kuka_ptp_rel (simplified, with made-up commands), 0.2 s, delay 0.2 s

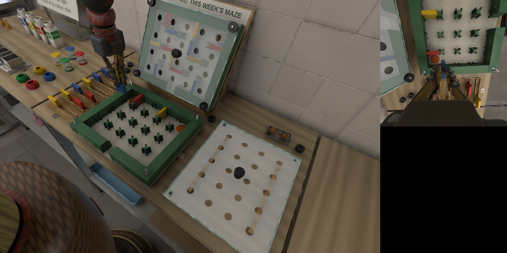R joints -32 20 31 92 1 37 113, 506 299 995, -1 1 -100, -99 -13 1, 12. Torso joints 332. Base. Camera 220 -294 1453, 51 41 -76, 67 -74 5

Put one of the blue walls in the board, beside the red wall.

PTP_REL {A1 2.05, A2 0.18, A3 0.65, A4 0.43, A5 -0.08, A6 -1.24, A7 -1.98}
GRIP(8.3)
